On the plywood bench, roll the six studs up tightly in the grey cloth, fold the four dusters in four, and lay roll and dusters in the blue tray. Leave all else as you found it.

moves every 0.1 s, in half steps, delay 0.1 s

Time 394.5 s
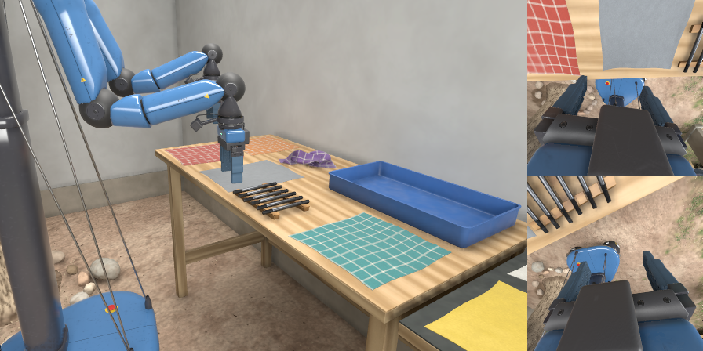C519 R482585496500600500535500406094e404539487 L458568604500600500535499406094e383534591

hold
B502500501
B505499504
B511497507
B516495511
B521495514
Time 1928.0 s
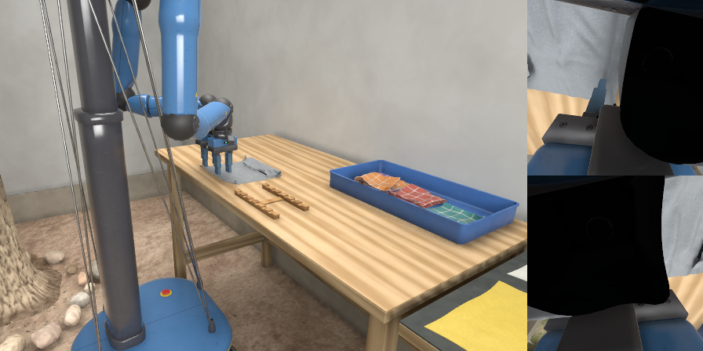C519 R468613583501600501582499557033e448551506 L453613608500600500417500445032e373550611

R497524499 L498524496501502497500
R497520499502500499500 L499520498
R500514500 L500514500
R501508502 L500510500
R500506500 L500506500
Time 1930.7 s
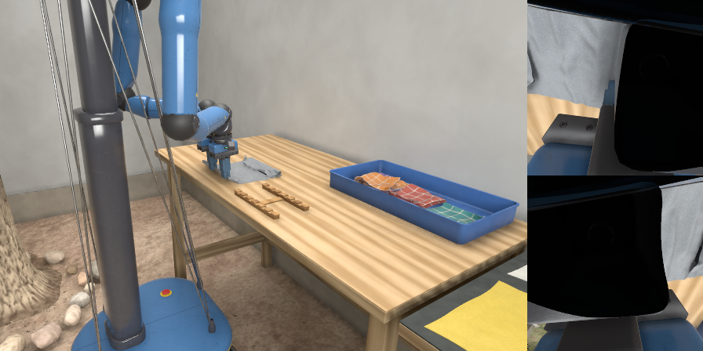C519 R470616585506600505582492557002e448551505 L455616609506600504416508446001e373550612

R503458501504500494500 L503458501503500492500
R508452503504500494500 L506454504505500491500
R512448508505500491500 L510450509506500493500
R518446512507500490500 L518446512505500491500
R524446516505500491500 L523446514507500490500
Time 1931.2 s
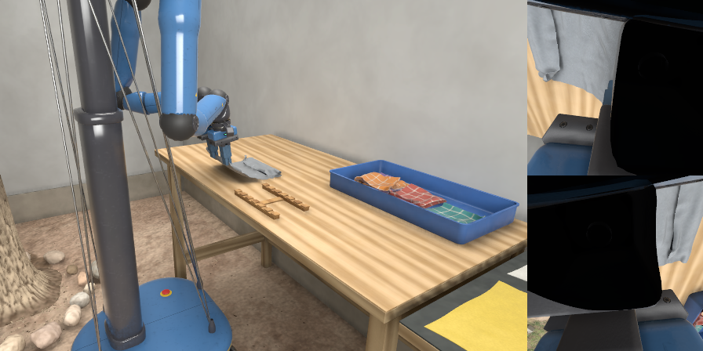C519 R472603586513599509581484557002e448550503 L457603610513599508417516447001e370549612

R530446519504500494500 L530448518
R534446522503500497500 L534448522501500497500
R540450526 L537452525
R543456527 L542456525
R544460531 L545462528
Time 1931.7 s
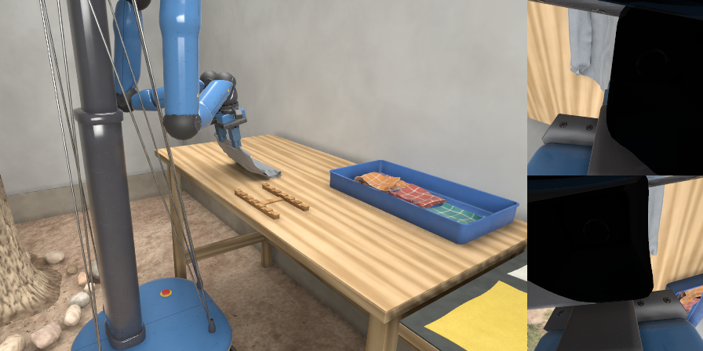C519 R481588592517598512580479556002e448552510 L466589616518598511418521447001e377551611

R547464532 L547466532
R551472532498500501500 L549472533501500502500
R552478534497500503500 L551478532500498504500
R552484534495502504500 L551484532496498506500
R549488533495500504500 L549488531496500506500
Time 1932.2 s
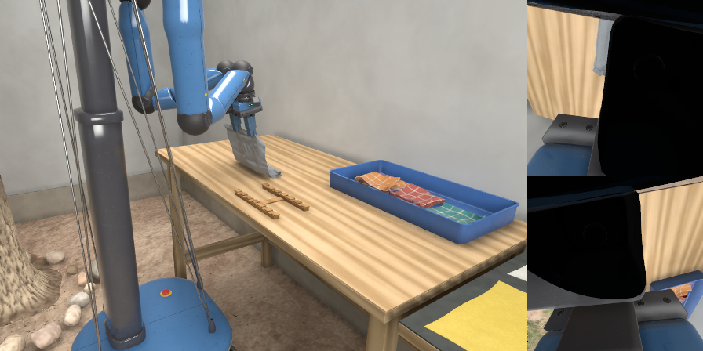C519 R495580601515598511580482557002e454552526 L480581625515598510418518446001e394552610

R545494528496500506500 L543494529496500506500
R540498526496500506500 L540498526498500505500
R534500522497500503500 L536502522498500505500
R530502519499500503500 L530504518497500503500
R523504514499500503500 L521502513
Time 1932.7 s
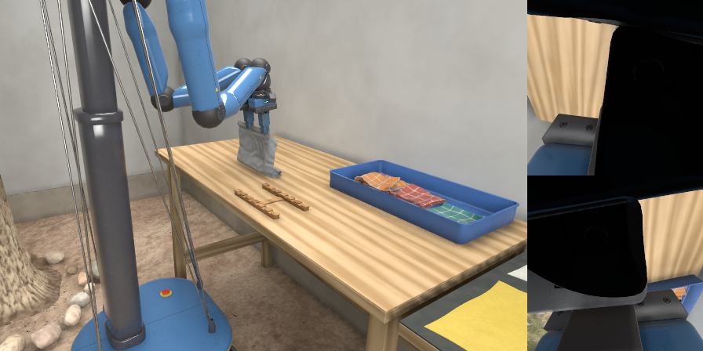C519 R506580609510599507581488557002e462549539 L491581632510599506417512446001e411550614

R515504509 L515502509498500501500
R507500506 L507502506
R503500501500500500500
L500498500502500499500
hold
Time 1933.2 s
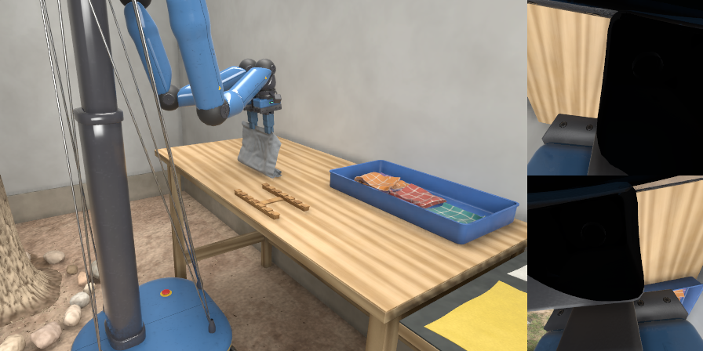C519 R509580610509599506581489557002e465548542 L494581634509599505417510446001e415549615

L499500498
hold
hold
R498498501
hold
R501498502 L501498502
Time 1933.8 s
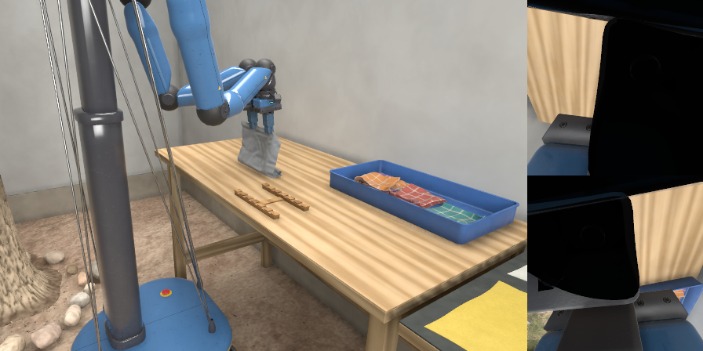C519 R509580610509599506581489557002e465548542 L494581634509599506417511446001e415549615

R505498502 L503498503
R508498503 L506498504
R509496505 L508498503
R507496506 L509498505
R507498506 L507498506
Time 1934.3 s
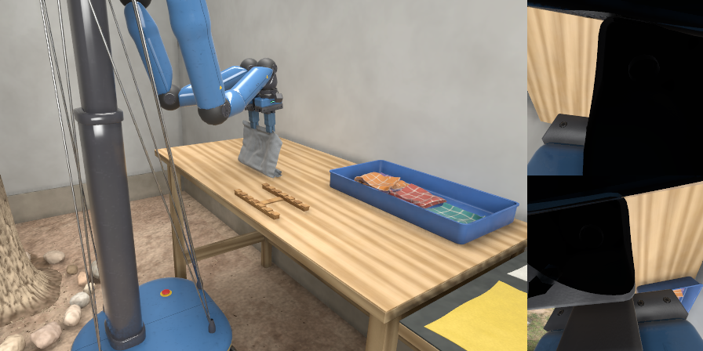C519 R511580611509599506581489557002e466548543 L495581634509599506417511446001e416549615

R509498505 L507498506
R509498505 L507498506
R507498506 L507498506
R507496506 L506498504
R506496504 L505498502
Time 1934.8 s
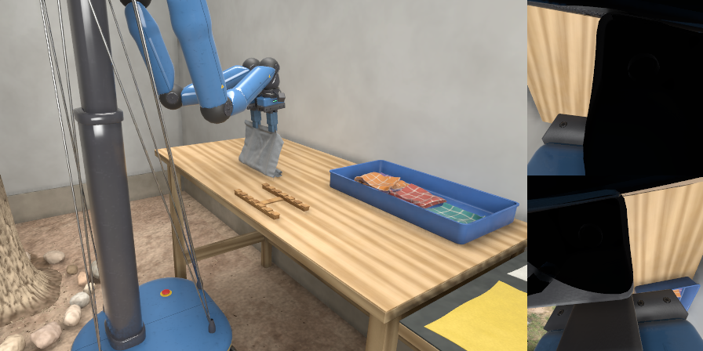C519 R513579613509599506581489557002e467547545 L497581636509599506417511446001e418548616

R505496502 L505498502
R503496501
hold
hold
hold
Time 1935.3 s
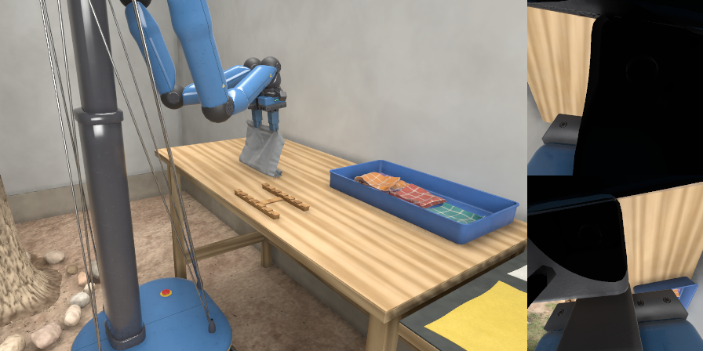C519 R514579613509599506581489557002e468547546 L498581637509599506417511446001e419548616

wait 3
R503502503 L503500503
R510504507 L510504507
R517506510 L516508511
R523512514498500501500 L522510515
R528516518 L527516517499500503500
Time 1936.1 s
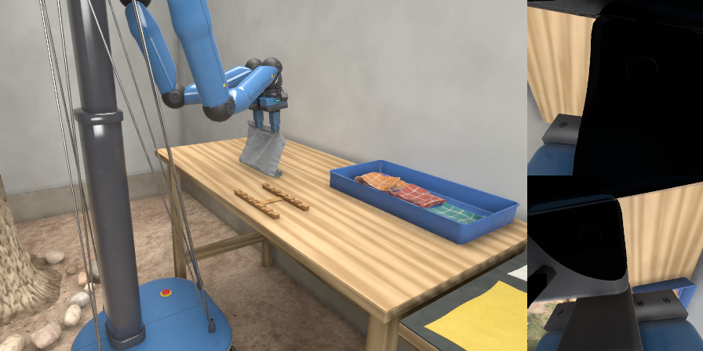C519 R516580615509599506581489557002e469546547 L500582638509599506417511446001e421547617

R530520519 L530520518
R531524521 L530524519
R531528521500500500500 L531526521
R531530521 L529530520
R530534519501500502500 L528532518
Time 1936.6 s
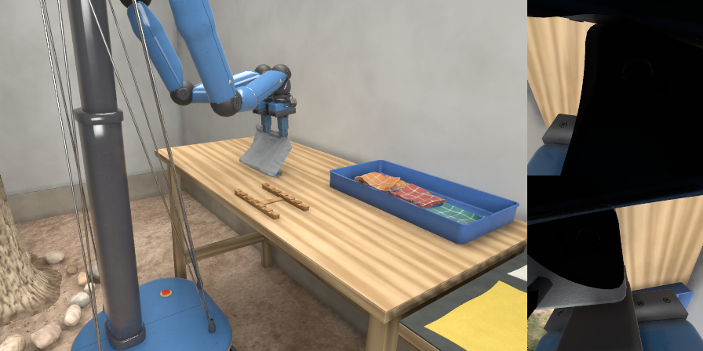C519 R524586620508600505581490557002e475543553 L508588643508600505417509446001e428545620

R527538517 L526536515500500500500
R524538516 L524536516
R521538513500500500500 L521536513498500501500
R518538512498500501500 L517536510
R515538509 L513538510498500501500
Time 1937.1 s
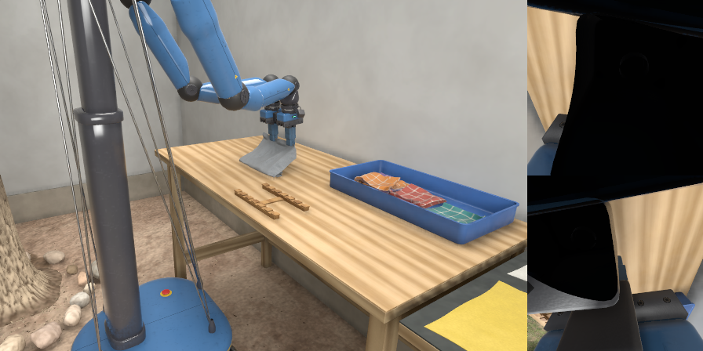C519 R532597625507600505581492557002e480538558 L515598648507600504417508445001e435541622

R512538508499500503500 L510536509499502503500
R510536507 L509534505
R506534504 L508534503498500501500
R503532503500500500500 L503532503
R503530501498500501500 L503528501501500502500
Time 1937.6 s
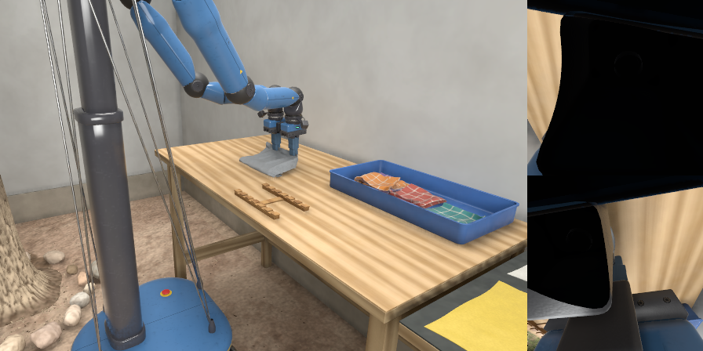C519 R535608627505600504582494557002e484534563 L518608650505600503416506446001e440538625

R500528500499500503500 L500526500501500502500
R497524499 L499522498498500501500
R497520497 L497518499
R497516499500500500500 L497514499
R497510499 L497510499
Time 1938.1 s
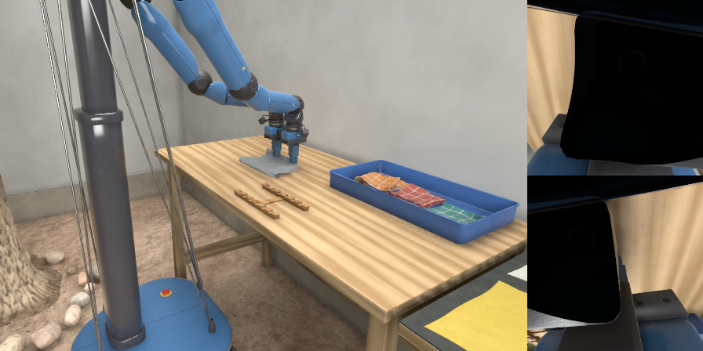C519 R535615627503600503582496558002e486532565 L518615650504600502416504446001e443536625

R497506499 L497508497
L497504499501500502500
hold
hold
hold
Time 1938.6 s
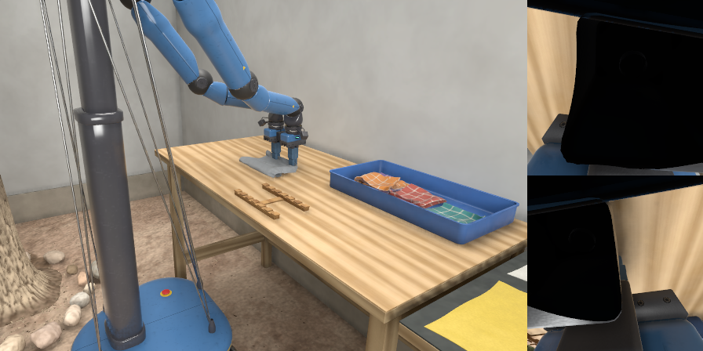C519 R534617627503600503582496558002e487531566 L518617650503600502416504446001e443535625

hold
hold
R500500500498500501511 L500500500500500500511
hold
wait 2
L499498498
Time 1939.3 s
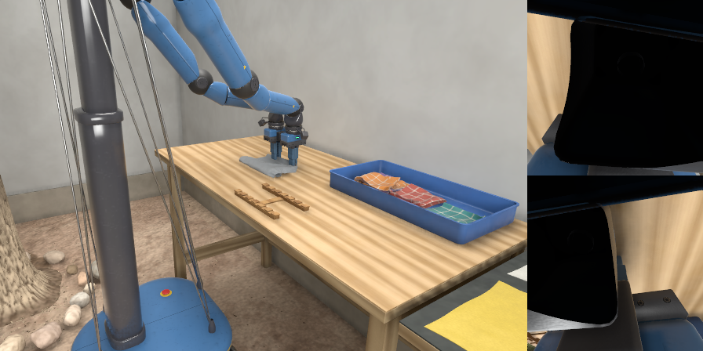C519 R534617627503600502582497558002e487531566 L518617650503600502416504446012e443535626

hold
hold
L500500500
hold
R500500500 L500500500
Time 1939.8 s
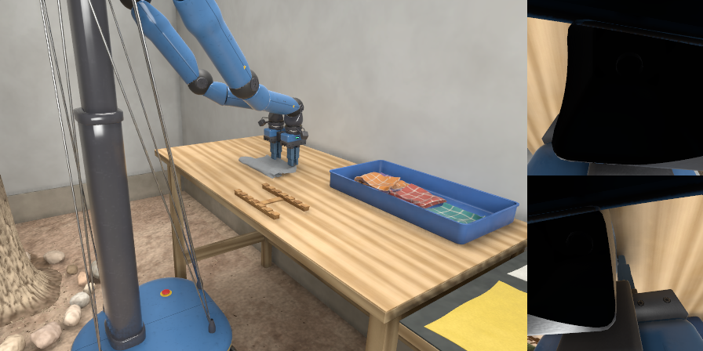C519 R534617627503600502582497558013e487531566 L518617649503600502416504446012e443535625

R500500500502500499500 L501500502
R503500503503500497500 L503500503499500498500
R506498504503500497500 L506498504500500496500
R509496505504500494500 L510496507504500494500
R509496505504500494500 L510496507505500496500
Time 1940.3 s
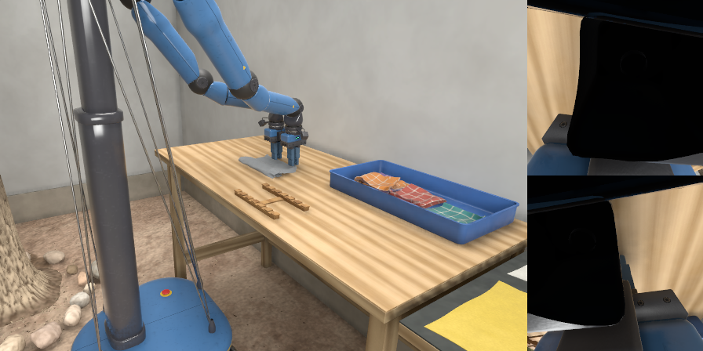C519 R535617627504600503582494558013e487531566 L519617650504600502416505446012e443535626

R507496506504500494500 L508496503503500497500
R506492504 L505494502
R501488502 L503488501
R500482500500500500504 L500482500500500500504
R497478497 L497478499
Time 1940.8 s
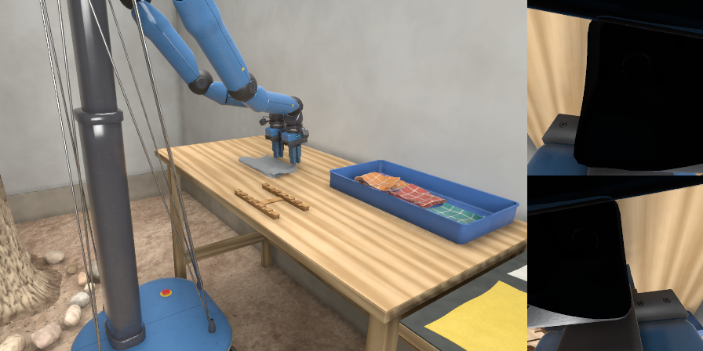C519 R537615629509599506581489557013e486532564 L521615651507600505416509446012e443536626

R497476497500500500507 L497476497500500500507
R497480499 L497480497
R495486498500500500511 L495486498500500500511
R490494493 L491492495
R484498489498502501506 L484496489500500500507
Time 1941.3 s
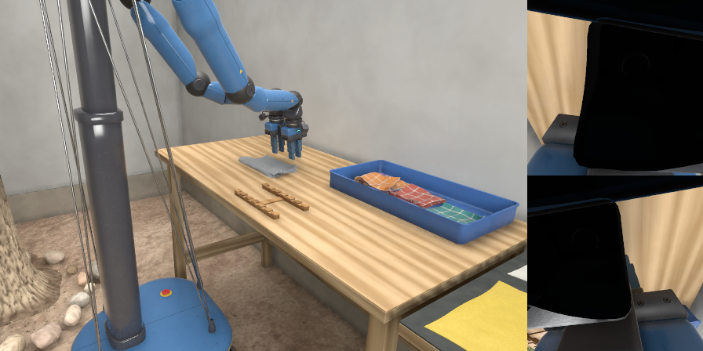C519 R536610628509599506581489557024e484535562 L520610651507600505416509446023e441537625

R476496484499502503500 L478498484499500503500
R467496480499500503507 L470496481499500503507
R463498475497502503500 L464496477499500503500
R457498473497502503507 L460498474497500503508
R455498472498502505500 L457498473497500503500
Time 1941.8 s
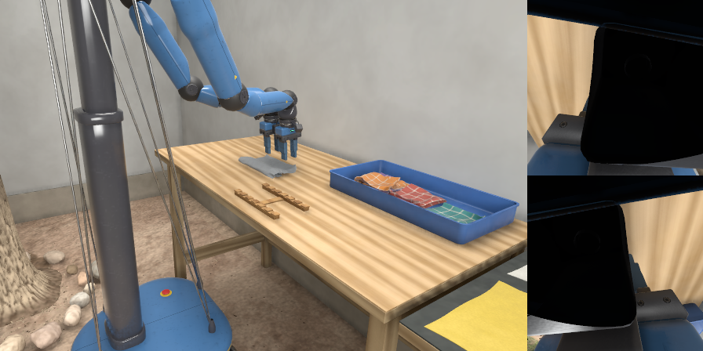C519 R529609623507600505582492556037e478540557 L513609646506600504416507446037e433542622

R452498471498502505507 L455498472497500503507
R452500471497502503500 L457500471497500503500
R454500470497502503506 L457500471497500503506
R457500471497502503500 L457498473
R460500474498502505504 L464500477499502503505
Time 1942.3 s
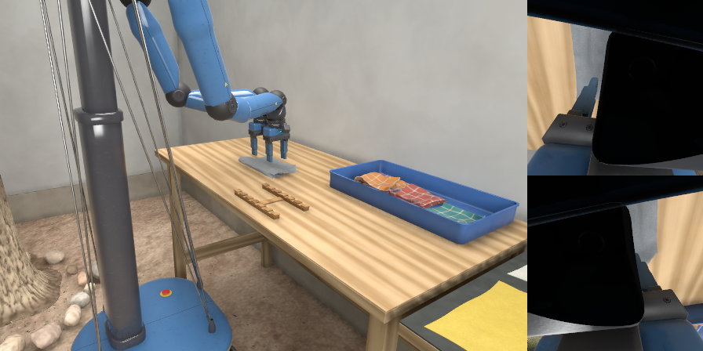C519 R516609615503600503584496555057e470546547 L501609638503600501416503446058e422547618

R467500480498502505500 L469500479498502505500
R476498484 L475500483
R482500488498500501500 L484500489
R489502494498500501500 L491502495
R495506498 L497504497
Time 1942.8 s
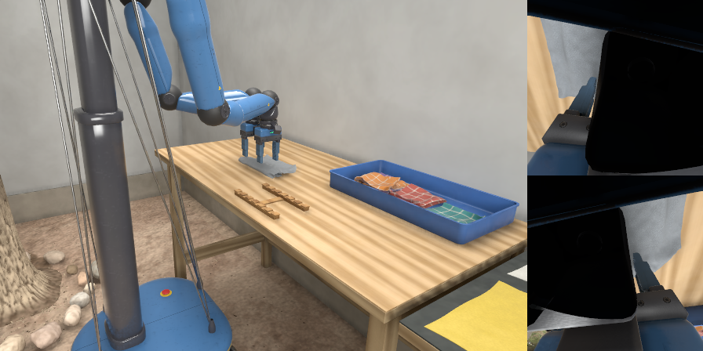C519 R508608610501600501584499554061e465548542 L494609633500600500415500447063e415549615

R499508498 L500508500
R500510500 L500510500
R500508500 L500508500
R500504500
hold
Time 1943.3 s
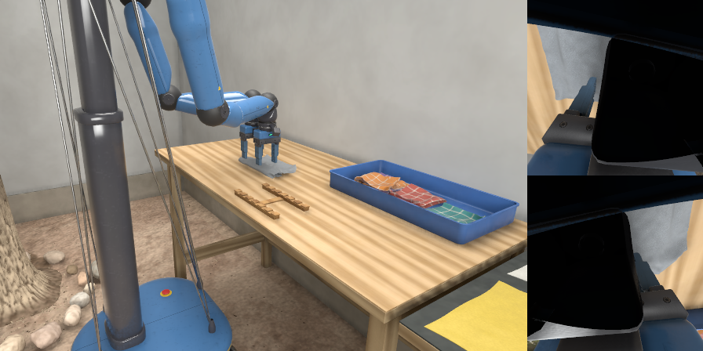C519 R507611610500600500584500554061e465548542 L493611633500600500415500447063e415549615

hold
R500502500500500500503 L500502500500500500503
R499504498500500500505 L500506500
R499506498 L500508500
R497508499 L500508500
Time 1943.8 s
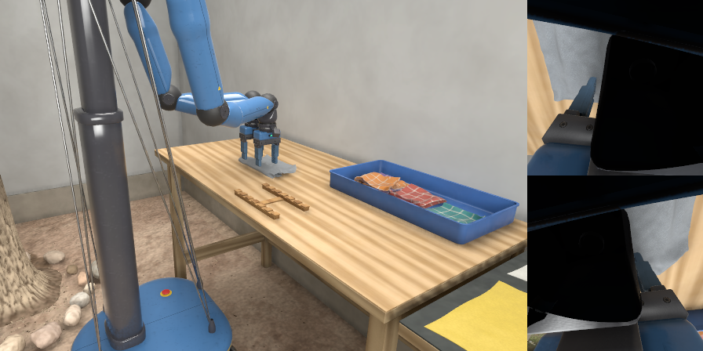C519 R507612609500600500584500554066e465548542 L493612633500600500415500447063e415549615

R498510501 L500508500
R500510500 L500510500
R500510500 L498510501
R500510500 L498510501
R500510500 L500512500
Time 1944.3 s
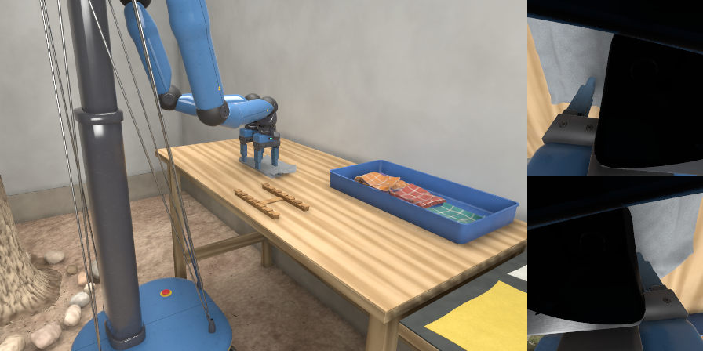C519 R507615609500600500584500554066e465548542 L493615633500600500415500447066e415549615

R500510500 L500512500
R500510500 L499510498
R500508500 L499508498
R499506498 L500506500
R499506498 L500506500
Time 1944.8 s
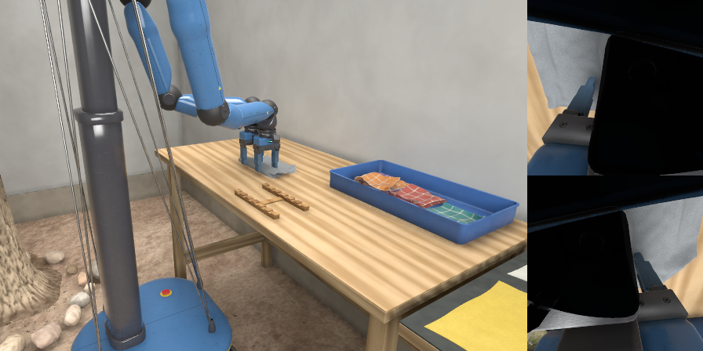C519 R507617609500600500584500554066e465548542 L493618633500600500416500447066e415549615

R500506500 L500504500
L500504500
hold
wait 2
R500500500500500500494 L500498500500500500494
hold
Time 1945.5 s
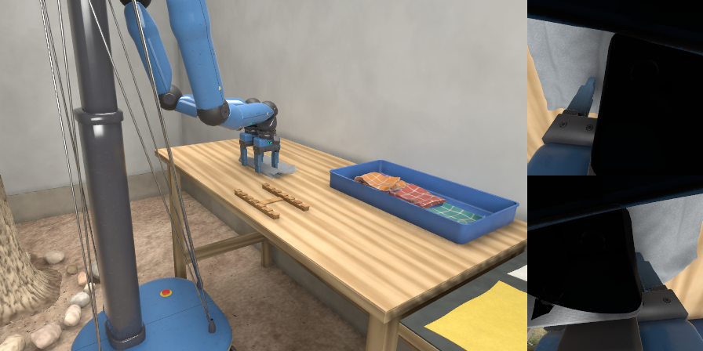C519 R507618609500600500584500554066e465548542 L493619633500600500416500447066e415549615

hold
hold
L499500498500500500497
hold
hold
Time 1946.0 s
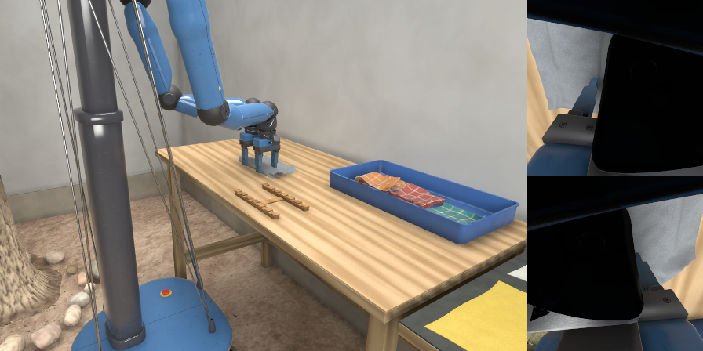C519 R507618609500600500584500554060e465548542 L493619633500600500416500446058e415549615

hold
R500500500500500500495 L498500501500500500496
hold
hold
hold
